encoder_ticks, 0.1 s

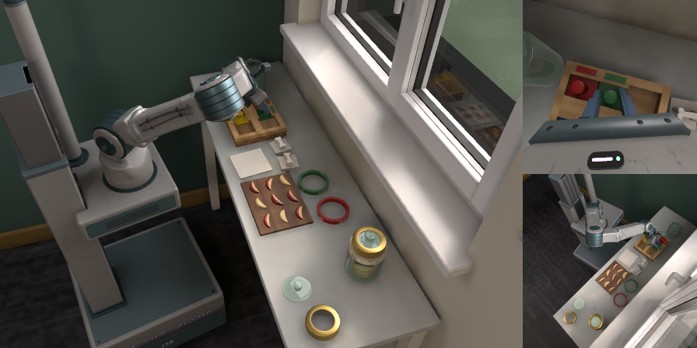R joints 53 57 81 126 84 -51 70, 555 63 53, 47 9 -88, 20 -98 0, 33. Torso joints 394. Base. Camera -58 -1118 1079, 32 63 -71, 89 -46 -1
2653,2699,2968,3484,3000,1470,2844,33,394,0,0,2048

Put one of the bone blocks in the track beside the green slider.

2658,2693,2974,3486,3007,1469,2841,33,394,0,0,2048
